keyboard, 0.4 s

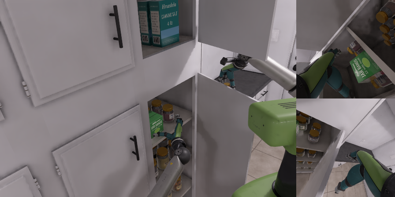R 353 490 999, 0 100 0, -27 0 96, 96, tips 15 -12 123, 21 106 124, 4 106 125, -13 107 122, -28 104 102. L 20 649 917, -70 -14 70, -70 1 -71, 96, tips 15 36 106, 21 -130 107, 4 -130 108, -13 -130 106, -29 -120 89. Camera 742, -4 47 88, 100 9 0

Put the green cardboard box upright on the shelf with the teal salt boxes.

L> a18 f16 w24 thumb 0 -6 7 index 0 9 7 middle 0 9 7 ring 0 9 7 little 2 5 6
